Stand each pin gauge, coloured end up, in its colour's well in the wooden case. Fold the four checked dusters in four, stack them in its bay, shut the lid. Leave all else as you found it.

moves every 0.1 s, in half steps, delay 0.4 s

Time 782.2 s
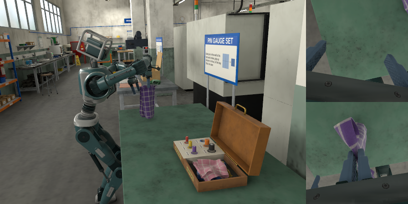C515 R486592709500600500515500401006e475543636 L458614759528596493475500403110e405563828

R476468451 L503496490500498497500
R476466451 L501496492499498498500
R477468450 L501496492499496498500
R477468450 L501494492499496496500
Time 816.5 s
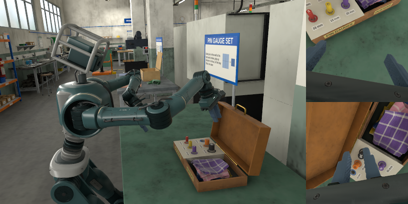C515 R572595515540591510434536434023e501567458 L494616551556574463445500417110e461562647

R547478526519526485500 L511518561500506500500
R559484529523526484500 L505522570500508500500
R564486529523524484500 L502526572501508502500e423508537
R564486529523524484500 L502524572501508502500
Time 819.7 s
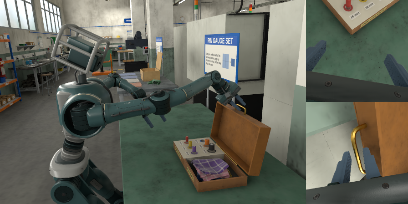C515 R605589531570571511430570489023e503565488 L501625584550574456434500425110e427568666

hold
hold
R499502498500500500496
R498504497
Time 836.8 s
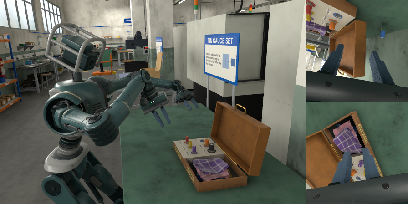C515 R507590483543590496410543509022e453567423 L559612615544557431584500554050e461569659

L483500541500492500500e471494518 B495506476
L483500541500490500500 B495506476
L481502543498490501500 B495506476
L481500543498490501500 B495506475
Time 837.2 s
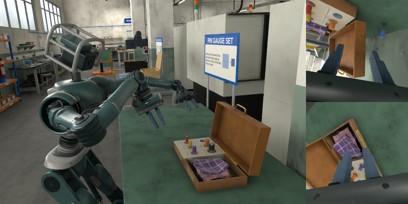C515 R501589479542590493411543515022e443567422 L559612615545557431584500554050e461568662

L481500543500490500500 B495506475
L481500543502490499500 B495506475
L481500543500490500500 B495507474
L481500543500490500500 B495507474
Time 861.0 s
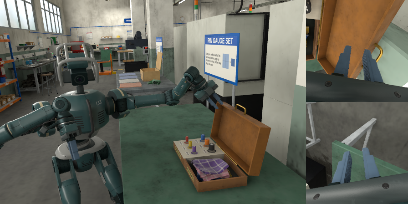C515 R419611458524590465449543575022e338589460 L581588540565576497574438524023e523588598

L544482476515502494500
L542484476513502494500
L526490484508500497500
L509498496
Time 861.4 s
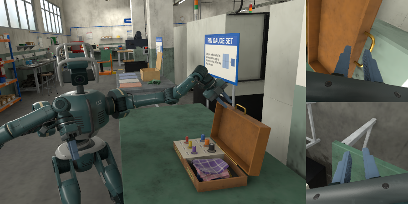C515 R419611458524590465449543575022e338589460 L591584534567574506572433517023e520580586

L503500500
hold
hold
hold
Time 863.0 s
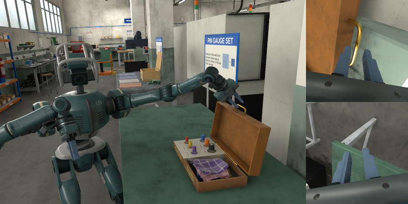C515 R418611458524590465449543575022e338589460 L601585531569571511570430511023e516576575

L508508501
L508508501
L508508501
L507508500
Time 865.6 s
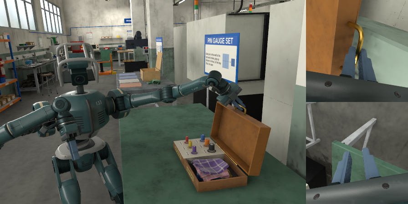C515 R419611458524590465449543575022e338589460 L604589532569571511570430511008e517578575

L472494495500500503500
L469494495
L467496494
L464496494501500502500
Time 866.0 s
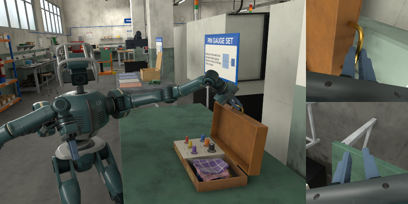C515 R419611458524590465449543575022e338589460 L600588531570571510570430511008e518579579

L462498495
L461498493500500503500
L461500493e503494515
L461502493500502503500
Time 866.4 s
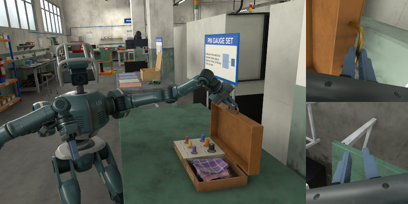C515 R419611458524590465449543575022e338589460 L593587530569572510571431511008e519580582

L458504493
L458504493501500504500e501496509
L461506493e500490510
L461508493
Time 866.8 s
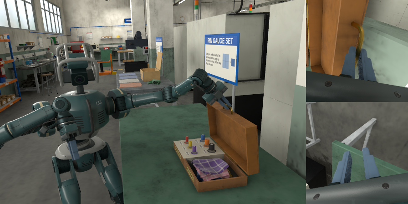C515 R418611458524590465449543575022e338589460 L585587529568573510572431511008e520580585

L461508493
L461510493500500503500e500494507
L461510493e500490510
L461512493500500503500e500494507
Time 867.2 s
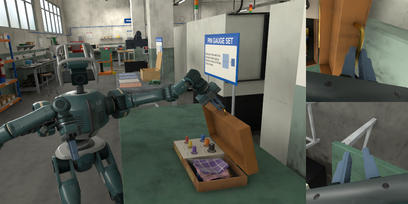C515 R418612458524590465449543575022e338589460 L575588527567574510573433511008e520579587

L464514494e500496507
L464514494500500503500e499492506
L464516494e499488508
L464518494500502503500e499486508
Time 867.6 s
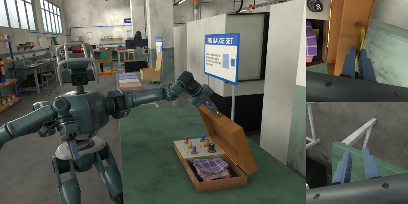C515 R419611458524590465449543575022e338589460 L567590526566575510574433512008e520578589

L464518494e497486507
L465520492501500504500e497488502
L467520494e497486502
L467522494e497486502
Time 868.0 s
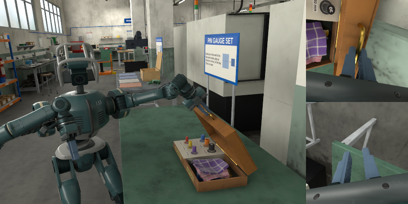C515 R418611458524590465449543575022e338589460 L558594525565576509575435512008e520576591

L471522493e497486502
L477518494e497488502
L488510496e497490502
L496504498
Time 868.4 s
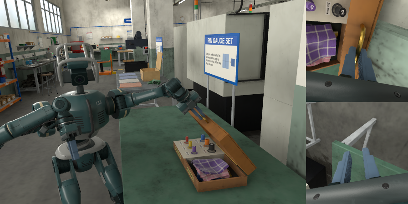C515 R419611458524590465449543575022e338589460 L552598524564577510576436512008e520573592

hold
hold
L493506497500500503500
L488512496e498494501
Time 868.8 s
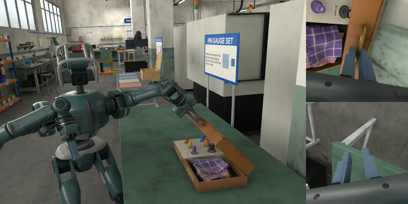C515 R418611458524590465449543575022e338589460 L549600523563577510576436512008e519571592

L482516495500500503500e497488502
L479520495e497490500
L477524494500502503500e497492500
L474528494e496492498
L474530494e498496494
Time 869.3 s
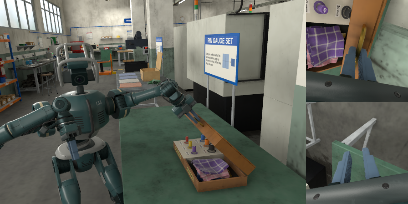C515 R418611458524590465449543575022e338589460 L547602523562578510577437512008e519570592

L474532494501500502500
L474534494
L477534494500500503500
L479534495
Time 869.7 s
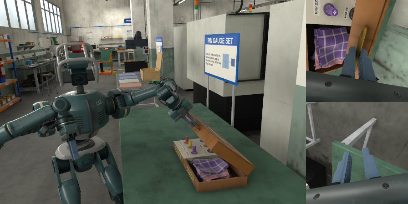C515 R418612458524590465449543575022e338589460 L541607522561578509578438512008e518569592

L479534495500502503500
L481536494
L481538494
L484538494501500502500
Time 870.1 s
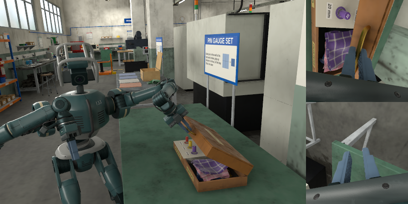C515 R418611458524590465449543575022e338589460 L535615522560579509578439512008e519571590

L485538496
L488536496500500503500
L489536495
L492532496
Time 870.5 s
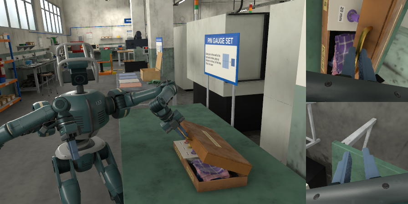C515 R418611459524590465449543575022e338589460 L531622521559580509579440512008e519573588

L495532496
L495528496500502503500
L498526497
L499520498
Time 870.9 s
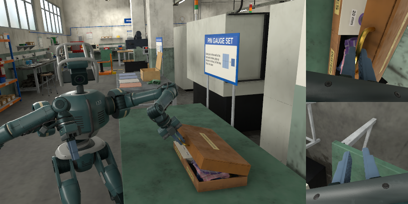C515 R418611459524590465449543575022e338589460 L528629521558581509580441513008e520576586

L500516497
hold
hold
hold
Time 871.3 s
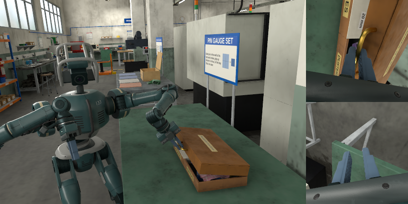C515 R418611458524590465449543575022e338589460 L526635520557582509581443512008e520578585

L506502498
L509506496500500497500
L509508496e497496492
L509510496
L509510496
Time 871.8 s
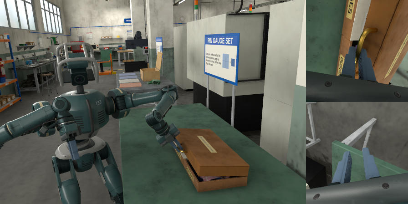C515 R418611458524590465449543575022e338589460 L526637520556582509581443512008e520579585

L502500499500500500500
hold
hold
hold
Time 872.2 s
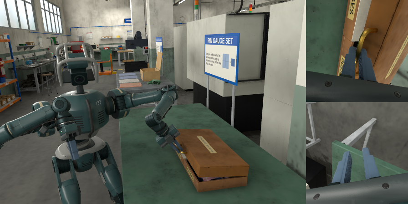C515 R418611459524590465449543575022e338589460 L525639520557582509581442512008e520579584

hold
hold
hold
L506500498
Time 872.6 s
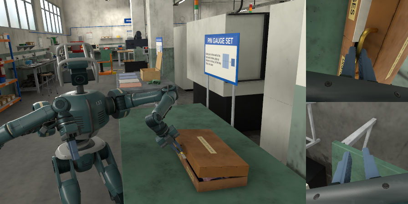C515 R419611458524590465449543575022e338589460 L525638520557582509581443513008e520579584

L506504498499502498500
L506506498
L506506498
L506506498
L506508498
L506508498
L506506498
L506506498
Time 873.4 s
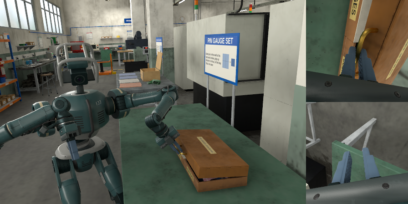C515 R418611458524590465449543575022e338589460 L525640520557582509581443512008e520579584

L508506497
L508506497
L508504497
L509506499
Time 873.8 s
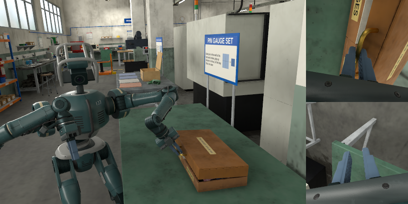C515 R418611458524590465449543575022e338589460 L525641520557582509581443512008e520580584

L509506499
L509506499
L509506499
L509506499
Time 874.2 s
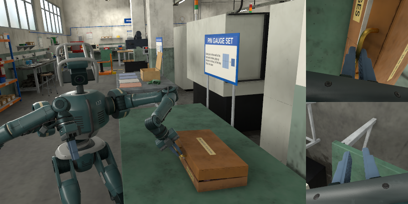C515 R418611459524590465449543575022e338589460 L524642520557582509581443512008e520581584

L509506499500500500500
hold
L509500499
hold
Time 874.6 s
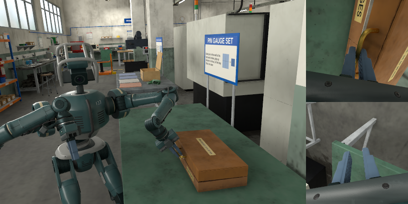C515 R418611458524590465449543575022e338589460 L524644520556582509581443512008e520581583

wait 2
L512500499500500497500
hold
L513502498
hold
L513502498
L513502498
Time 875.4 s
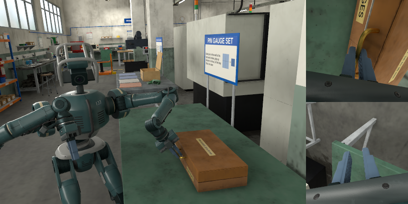C515 R418611458524590465449543575022e338589460 L524645520556582509581443512008e520581583

L513502498
L513502498
L512504499
hold
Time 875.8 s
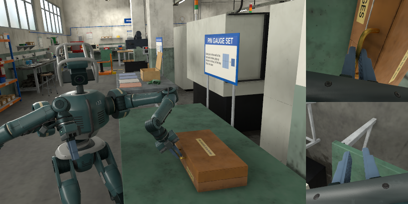C515 R418611459524590465449543575022e338589460 L524645520556582509581443512008e520582583

L512506499
hold
hold
L509504499499500498513
L506502498
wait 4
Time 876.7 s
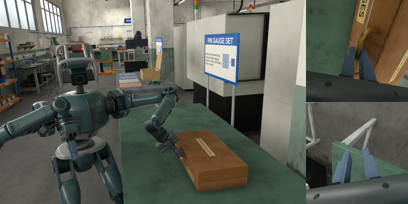C515 R419612458524590465449543575022e338589460 L525646520557582508581443513018e520582583

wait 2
L490490500
L482482498
L479476498
L481476497501502502500
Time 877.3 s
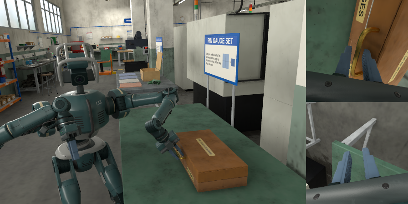C515 R419611458524590465449543575022e338589460 L525645520557582508581442513021e520582583

L479476498
L479478498503500500500
L487486499
hold
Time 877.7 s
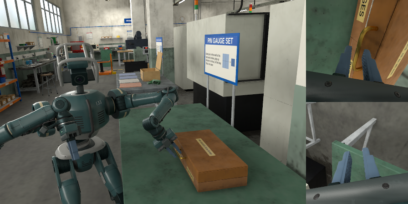C515 R419611458524590465449543575022e338589460 L521641519557582508581443512021e519580582

hold
hold
R500500500500500500540 L490486497498500501540
R500500500500500500540 L482474495498500501540
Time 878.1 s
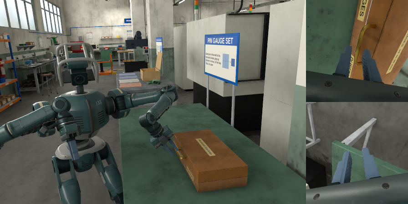C515 R419611458524590465449543575022e338589460 L518638519557582509581443512021e519579581

R500500500500500500540 L477466494498500501540
R500500500500500500540 L478464496500498500540e489466491
R500500500500500500540 L478452500500498500540e482444495
R500500500500500500540 L479442505500500500540e479432505
R500500500500500500540 L479436508500500500540e480438509
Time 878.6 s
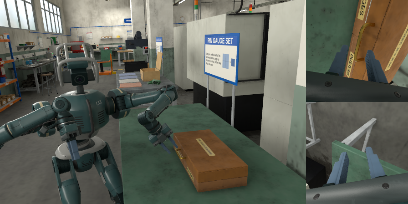C515 R419611458524590465449543575047e338589460 L515633518556582508582443512048e518577580

R500500500500500500540 L480436509500500500540e478442510
R500500500500500500532 L480436509e476446512
L481440508e474446511
R500500500 L488462504e481464508
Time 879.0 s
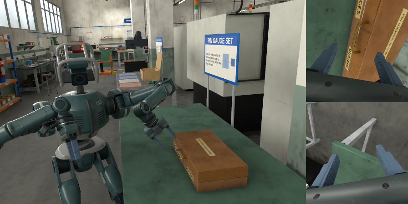C515 R419611458524590465449543575083e338589460 L510620520556582509581443513084e514564581

L496486501
L500500500
hold
hold
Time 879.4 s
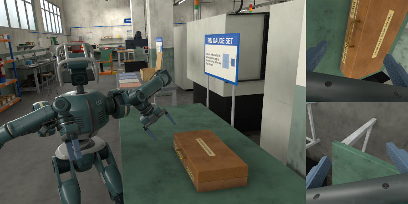C515 R418611458524590465449543575110e338589460 L507610521556582508581443513110e509554583

hold
hold
hold
hold
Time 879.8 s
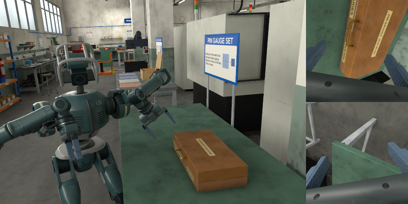C515 R419611458524590465449543575110e338589460 L507610521556582509581443513110e509554583

hold
hold
hold
hold
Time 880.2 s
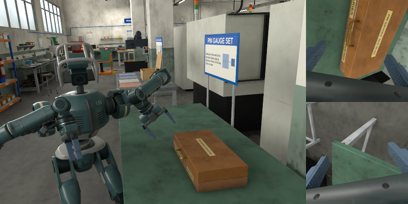C515 R419611458524590465449543575110e338589460 L507610521556582509581443513110e509554583

done
